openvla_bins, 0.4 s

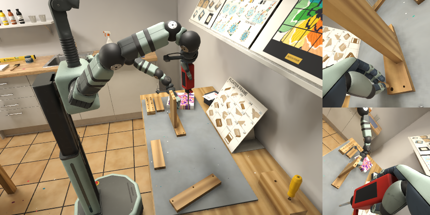R 103 -134 855, 9 81 58, 3 -58 81, 31, tips -7 17 101, 20 56 104, 5 64 105, -13 61 101. L 96 8 1400, 6 85 52, -62 -38 68, 0, tips 12 -33 104, 19 -45 105, 5 -46 105, -8 -36 48. Base. Camera 816, -7 -85 -53

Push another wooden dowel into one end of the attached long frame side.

128 128 128 128 128 128 50 128 128 128 128 128 128 128 128 128 128 128 128 129 129 129 128 128 128 0 128 129 128 128 128 128 128 128 128 128 128 129 128 128 128
